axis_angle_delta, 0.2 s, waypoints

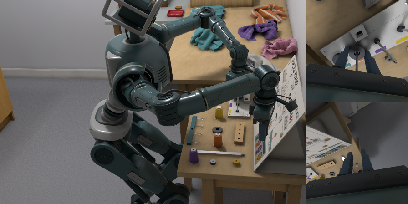R 478 -419 204, 1 0 -100, -33 -94 -1, 22. L 448 121 34, 0 0 -100, -77 -64 0, 41. Base. Camera 290 -1539 1021, -12 85 -52, 99 8 -9

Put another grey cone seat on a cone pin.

right position: 0.0 0.0 0.0
left position: -0.1 0.0 -0.6; rotation: 0.35 0.82 0.46 0.1; gripper: 3.5
base: 0.0 0.0 0.0
